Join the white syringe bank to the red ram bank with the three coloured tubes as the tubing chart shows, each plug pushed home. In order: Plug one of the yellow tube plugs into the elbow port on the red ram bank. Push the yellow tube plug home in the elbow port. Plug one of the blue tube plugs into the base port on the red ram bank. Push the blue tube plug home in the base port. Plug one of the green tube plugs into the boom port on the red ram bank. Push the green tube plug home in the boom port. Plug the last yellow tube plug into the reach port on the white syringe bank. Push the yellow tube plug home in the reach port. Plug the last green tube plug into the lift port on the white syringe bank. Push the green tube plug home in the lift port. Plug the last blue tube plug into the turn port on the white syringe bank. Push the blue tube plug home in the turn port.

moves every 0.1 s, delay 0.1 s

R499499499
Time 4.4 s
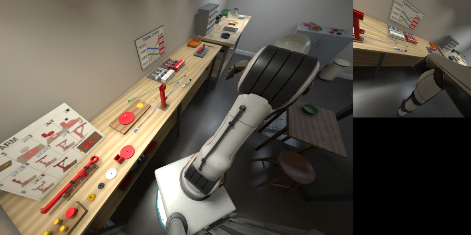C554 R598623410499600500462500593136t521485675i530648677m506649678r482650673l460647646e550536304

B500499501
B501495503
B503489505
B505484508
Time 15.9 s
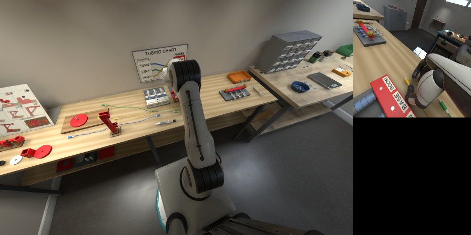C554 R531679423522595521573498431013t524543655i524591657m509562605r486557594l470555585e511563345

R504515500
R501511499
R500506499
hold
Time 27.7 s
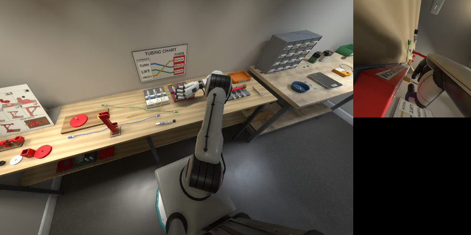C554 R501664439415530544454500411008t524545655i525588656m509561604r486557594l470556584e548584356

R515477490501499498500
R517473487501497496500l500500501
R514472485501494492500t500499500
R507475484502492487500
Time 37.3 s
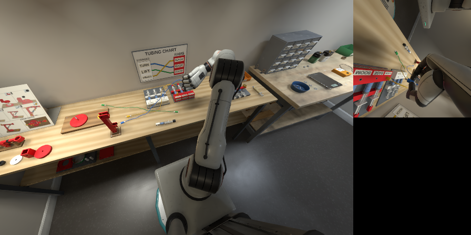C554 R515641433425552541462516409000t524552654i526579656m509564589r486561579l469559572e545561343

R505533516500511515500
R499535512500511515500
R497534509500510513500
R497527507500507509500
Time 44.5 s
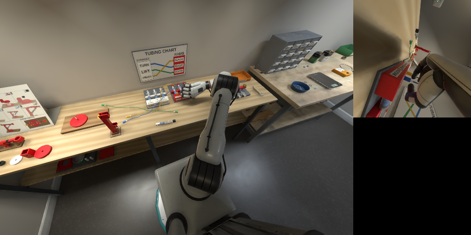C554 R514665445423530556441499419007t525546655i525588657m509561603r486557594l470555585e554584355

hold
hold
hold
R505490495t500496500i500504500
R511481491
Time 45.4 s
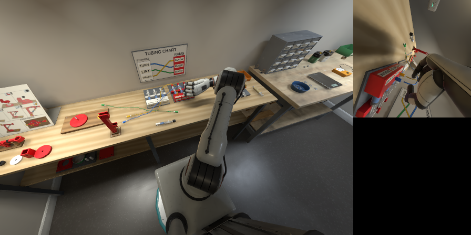C554 R521654439423536554443503418013t525542655i525591657m509562605r486557594l470555585e555572348

R498483485497492484500
R495486483497491483500
R490490481497491483500
R486493481496492483500
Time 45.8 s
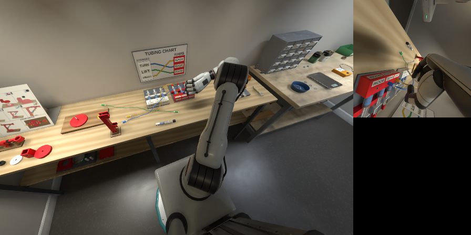C554 R521649433428553545453511412013t525542655i525591657m509562605r486557594l470555585e550564344

R484497483496492483500
R483499484497492483500
R481500484497492484500
R480501484496492484500
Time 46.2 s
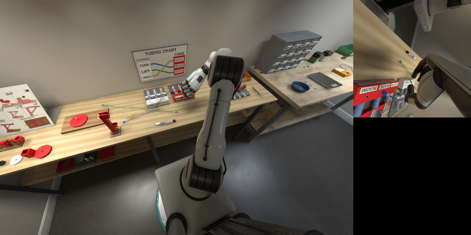C554 R516649425439571535467517407013t525542655i525591657m509562605r486557594l470555585e542556339

R481501485496492483500
R481502485497492483500
R481502485497492483500
R481502485497492484500
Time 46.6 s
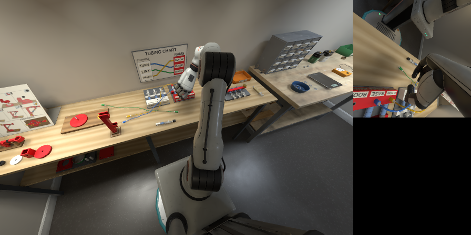C554 R508651417458587524485520403013t525542655i525591657m509562605r486557594l470555585e530552336

R481502485496492484500
R482503485496493484500
R482505486497493484500
R482507486497493484500
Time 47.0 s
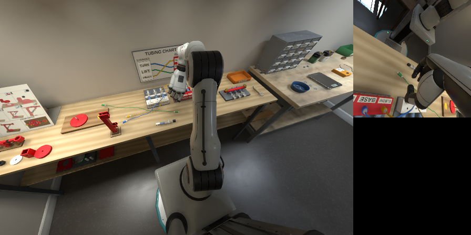C554 R501653410478596516501517401013t525542655i525591657m509562605r486557594l470555585e520551335

R483509487497493484500
R485511488497492483500
R486514489497492484500
R488517490497493484500
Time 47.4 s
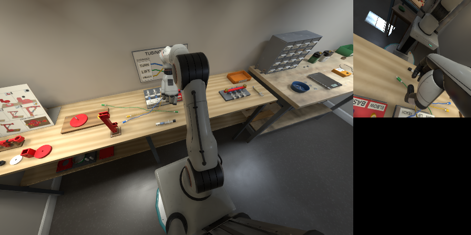C554 R495658405501599511516511402013t525542655i525591657m509562605r486557594l470555585e510555337

R491519492497493484500
R493521494498493484500
R496524495498494487500
R498525497498496491500
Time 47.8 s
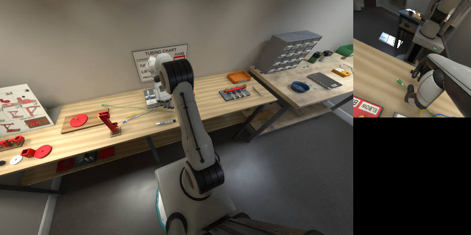C554 R493666402524597509529502404013t525542655i525591657m509562605r486557594l470555585e500563341

R499523499499498495500
R500519499
R501510499
hold
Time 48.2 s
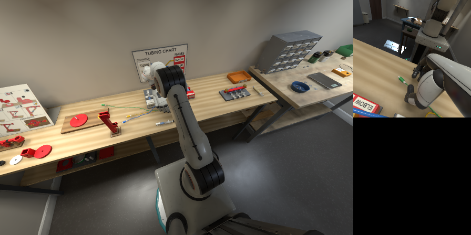C554 R492675401530595508531498405013t525542655i525591657m509562605r486557594l470555585e497568343

hold
hold
hold
hold
R501500499
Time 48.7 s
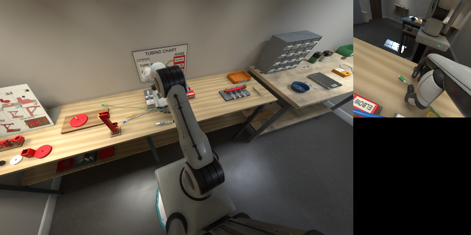C554 R492676401530595508531499405013t525542655i525591657m509562605r486557594l470555585e497568343

R502500500
hold
hold
hold
R510505498501502500500
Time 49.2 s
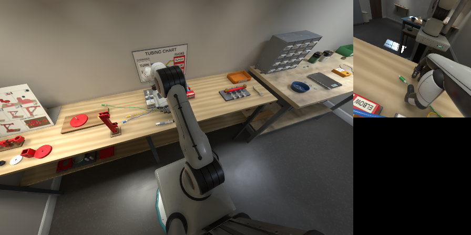C554 R493676402530595508531498405013t525542655i525591657m509562605r486557594l470555585e497568344

R520511498501504500500
R522515498500504500500
R517517498500504500500
R511517498
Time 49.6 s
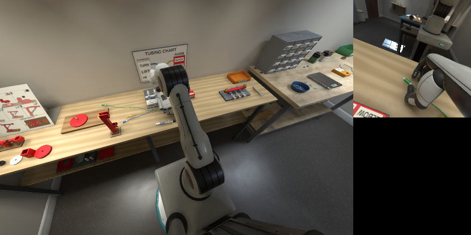C554 R501683401531595507525499403013t525542655i525591657m509562605r486557594l470555585e501569346

R504513499
R500506499
R500502499i499500500
Rt499507500i500495500
Rt499506500
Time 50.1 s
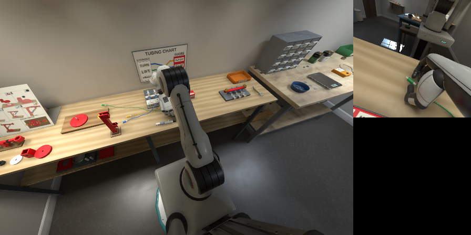C554 R502686401531595507525499403013t525543654i525591656m509562605r486557594l470555585e501570347

hold
Ri500496501
Ri500496501
Ri500496501
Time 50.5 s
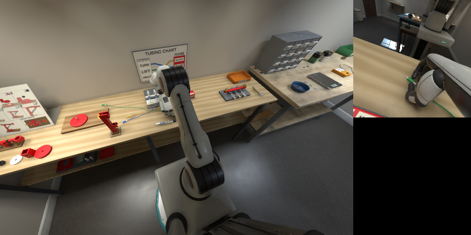C554 R501686401531595507525499403004t525549654i525585656m509562605r486557594l470555585e501570347

Rt500502501i501496501
Rt500499500i500500501
Rt500504499i500496498m499500498r500500498l501501498
Rt500509496i501492495m500499495r500500496l501501496
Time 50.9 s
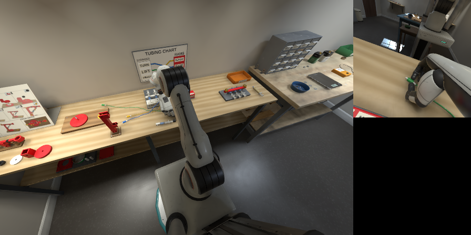C554 R501686401531595507525499403002t525549654i526582657m509562605r486557594l470555585e501570347

Rt501513495i502488494r500500496
Ri502490495m500500495r500500496l501501496
Rt502512496i502489495m500500495r500500496l501501496
Rr500501496
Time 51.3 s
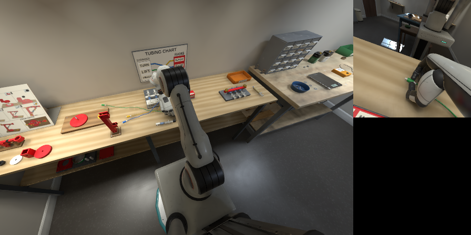C554 R501686401531595507525499403000t525551653i526579655m509561600r486557589l470556580e501571347

Rm500500496r500501496l500501497
Rm500500496r500501496l500501497
hold
R501497499500500501500t502512495m500501496r499501496l500501497
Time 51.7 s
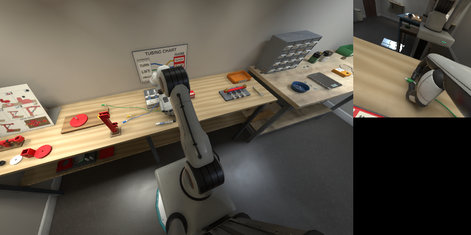C554 R501686401531595507525499403000t525552653i526579655m509562593r486558583l470558575e501570347

R501489499
R502480500501502505500t502511495i502490495m500501497r499501497l500501498
R504474501502505511500t501507498i501493498m500502498r500502498
R508473502503507516500t501508497i501492497
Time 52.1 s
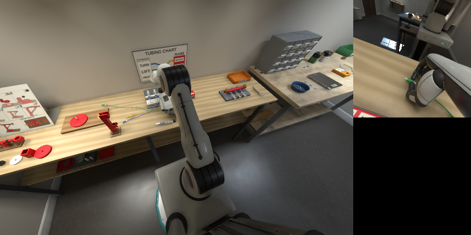C554 R501682401527596508524501403000t525552653i526580656m509563590r486559580l469559573e503567345

R511474504503508518500t501506498i501493497r500502499l500500499
R515477506503508518500i501494497
R519481509503507517500t501505498i501495497
R521484510503507517500
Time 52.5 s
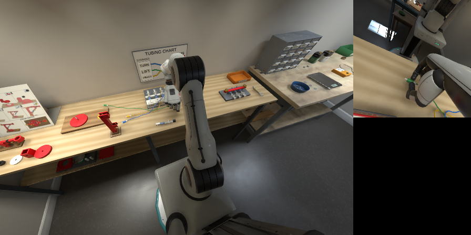C554 R505671404501599511509511401000t524552654i526580657m509564589r486561579l469559572e517555339

R522488510503507517500
R524490511503507517500t502507497i501493496
R524491511504507517500t502508497i502492496
R524492511504507517500t502510496i502491495
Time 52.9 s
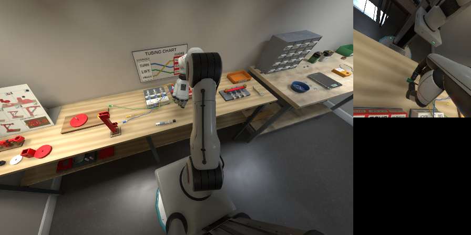C554 R513665409477596517495516401000t524552654i526580656m509564589r486561579l469559572e528553338

R523493511503507516500t502511495i502489494
R522493513503507516500t502512494i502488493
R521493515504507517500i502487493
R520493516504507517500t503513494
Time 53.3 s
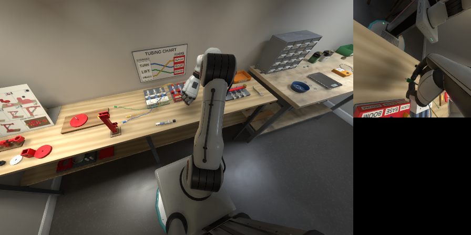C554 R522662416456586524480517404000t524552654i526580656m509564589r486561579l469559572e539556340

R519493518504507517500
R515494519504507516500
R513495520504508516500
R510495522505508517500
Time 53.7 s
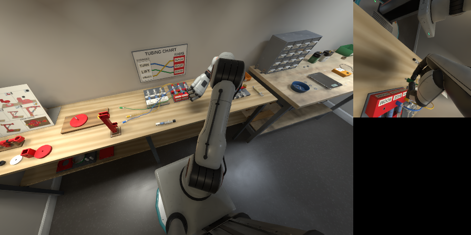C554 R528658425439571534465514407000t525552654i526580656m509564589r486561579l469559572e549564344

R508496523505507517500
R506498523504507517500
R504502523504508517500
R501506523505508517500
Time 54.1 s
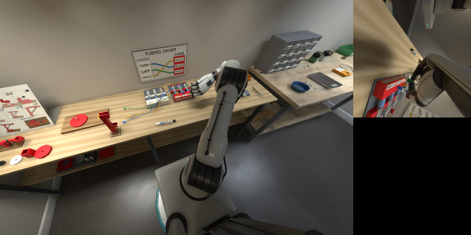C554 R531656436427552544453508412000t524552654i526580656m509564589r486561579l468559572e557577350

R498509522505508517500
R497512518504507514500
R496512514503505509500
R496509509502503505500
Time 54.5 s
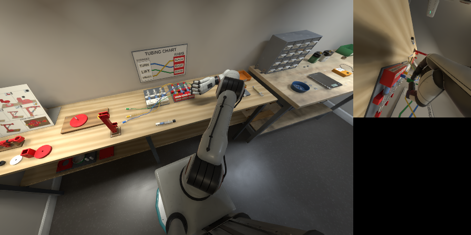C554 R530660446422533554443500418000t524552654i526580656m509564589r486561579l469559572e561590354

R497504503
Rt502511495i502489494
Rt502507498i501493497
Rt502505499i501494498
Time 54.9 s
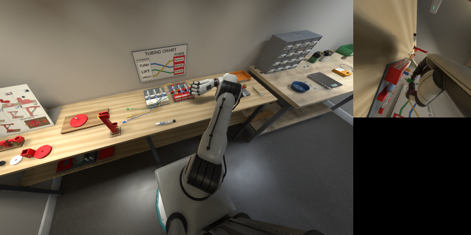C554 R530662448422530555442499419000t524552654i526580656m509564589r486561579l469559572e561592355

R499499499t502505498
Ri501494497
R497499499t502506497
hold
